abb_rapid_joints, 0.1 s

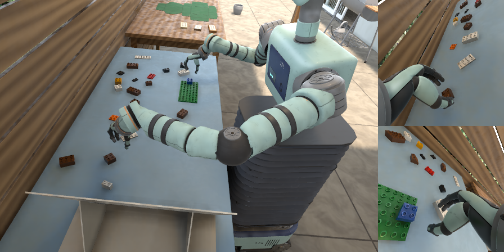R joints -11 44 22 129 57 -99 73, 365 -468 797, 1 1 -100, 83 -56 0, 45, tips 13 10 104, 18 68 105, 4 68 105. L joints 78 46 -66 68 100 -54 5, 662 134 829, 0 0 -100, -71 70 0, 40, tips 13 -13 104, 18 -66 105, 3 -66 105. Torso joints 186. Base. Camera 528 765 1448, -11 -75 -65, -99 8 9
T_ROB_R: MoveAbsJ [-11.1,43.9,21.9,129.2,57.3,-98.7,73.1], vmax, fine, tool0;
T_ROB_R: g_MoveTo 45.0;
T_ROB_R: Set_thumb [12.7,10.5,104.3];
T_ROB_R: Set_index [17.7,67.8,105.1];
T_ROB_R: Set_middle [3.7,68.2,104.9];
T_ROB_L: MoveAbsJ [78.4,45.7,-66.4,68.3,100.4,-54.1,4.9], vmax, fine, tool0;
T_ROB_L: g_MoveTo 40.1;
T_ROB_L: Set_thumb [12.9,-13.1,104.2];
T_ROB_L: Set_index [18.0,-65.8,105.1];
T_ROB_L: Set_middle [3.3,-65.7,104.8];
Set_torso [186.1];
Set_base [0.0,0.0,0.0];

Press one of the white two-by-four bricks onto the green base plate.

T_ROB_R: MoveAbsJ [-9.5,42.9,22.1,128.3,55.7,-105.0,81.3], vmax, fine, tool0;
T_ROB_R: Set_thumb [12.8,11.0,104.3];
T_ROB_R: Set_index [17.7,68.0,105.1];
T_ROB_R: Set_middle [3.7,68.4,104.9];
T_ROB_L: MoveAbsJ [78.3,45.7,-66.4,68.2,100.4,-54.1,4.9], vmax, fine, tool0;
T_ROB_L: g_MoveTo 40.3;
T_ROB_L: Set_thumb [13.0,-13.3,104.2];
Set_base [0.1,0.1,0.0];
